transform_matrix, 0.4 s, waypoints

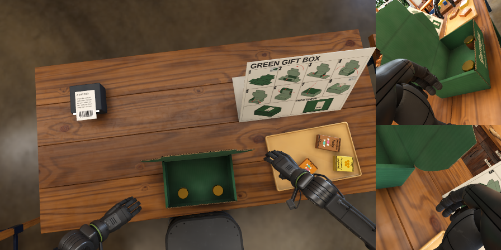R 487 -253 907, 0 1 -100, 85 52 0, 65, tips 12 0 105, 18 78 105, 4 78 105, -11 78 102, -23 80 90. L 388 251 943, 9 -15 -98, -49 85 -18, 52, tips 12 -7 105, 18 -72 105, 4 -72 105, -11 -72 102, -23 -74 92. Base. Camera 518 44 1851, 16 -1 -99, -10 -100 0
right matrix: -0.521 0.854 -0.004 0.487 0.854 0.521 0.009 -0.253 0.010 0.002 -1.000 0.907; gripper: 0.065; thumb: 0.012 0.000 0.105; index: 0.018 0.078 0.105; middle: 0.004 0.078 0.105; ring: -0.011 0.078 0.102; little: -0.023 0.080 0.090
left matrix: -0.865 -0.494 0.090 0.388 -0.502 0.851 -0.154 0.251 0.000 -0.179 -0.984 0.943; gripper: 0.052; thumb: 0.012 -0.007 0.105; index: 0.018 -0.072 0.105; middle: 0.004 -0.072 0.105; ring: -0.011 -0.072 0.102; little: -0.023 -0.074 0.092
base: 0.000 0.000 0.000

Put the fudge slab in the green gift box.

right matrix: -0.026 1.000 0.003 0.521 1.000 0.026 0.001 -0.421 0.001 0.003 -1.000 0.905; gripper: 0.070; thumb: 0.012 -0.002 0.105; index: 0.018 0.081 0.105; middle: 0.004 0.081 0.105; ring: -0.011 0.081 0.102; little: -0.023 0.081 0.089
left matrix: -0.865 -0.494 0.091 0.388 -0.502 0.851 -0.153 0.251 -0.001 -0.178 -0.984 0.942; middle: 0.004 -0.072 0.106; little: -0.023 -0.073 0.092
